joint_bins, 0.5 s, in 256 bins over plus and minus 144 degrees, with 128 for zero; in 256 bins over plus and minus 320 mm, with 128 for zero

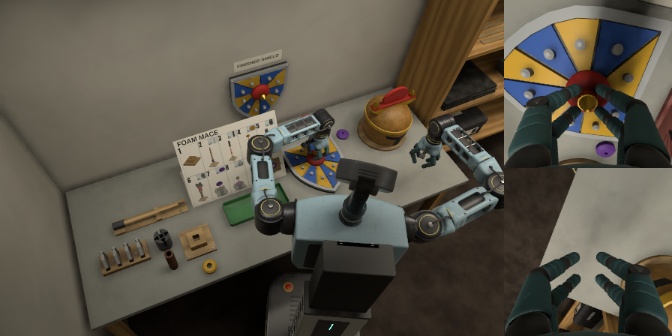R joints 109 67 -112 96 97 -85 -28, 482 -361 135, 0 0 -100, 56 83 0, 22, tips 19 -19 131, 19 19 131, -19 19 131, -19 -19 131. L joints 85 17 -93 72 -94 84 92, 538 53 61, 0 0 -100, 81 59 0, 20, tips 19 18 131, 19 -18 131, -19 -18 131, -19 18 131. Torso joints 616. Base. Camera -535 237 1515, 56 5 -83, 8 -100 0

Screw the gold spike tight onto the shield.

128 128 128 128 128 128 128 49 128 128 128 128 128 128 128 128 128 128 128 128 127 128 129 128 127 129 177 25 128 126 128 128 130 128 128 130 128 128 126 128 128 128 128 128
